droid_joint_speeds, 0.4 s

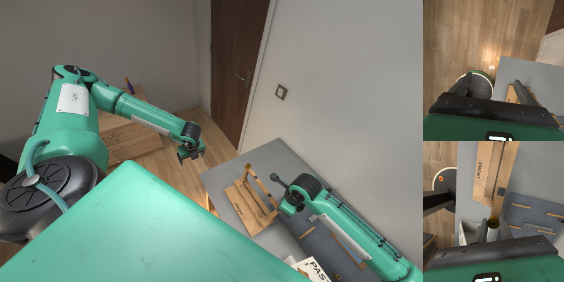R joints 40 32 -69 113 48 -96 168, 442 -100 262, 0 1 -100, 99 -13 0, 26. L joints 88 65 -122 127 -121 70 130, 417 343 312, 8 15 -98, 86 -51 -1, 97. Torso joints 907. Base. Head 32 50. Camera 120 43 933, 54 34 -77, 53 -85 0

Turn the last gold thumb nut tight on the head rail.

[0.00, 0.00, 0.00, 0.00, -0.01, 0.00, 0.00, 0.49, 0.00, 0.00, 0.00, 0.00, 0.00, 0.00, 0.00, 0.12, 0.000, 0.000, 0.000, 0.000, 0.00, 0.00]
